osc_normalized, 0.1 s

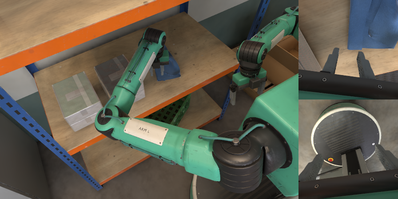R 283 -69 688, -25 -1 -97, -20 -98 7, 110. L 620 155 659, 3 -2 -100, -46 -89 0, 39. Camera 5 480 1412, 54 -23 -81, -49 -87 -7

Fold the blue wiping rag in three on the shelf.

[0.000, 0.000, 0.000, 0.000, 0.000, 0.000, -1.00, -0.005, -0.009, -0.006, -0.002, 0.007, -0.108, 0.30]
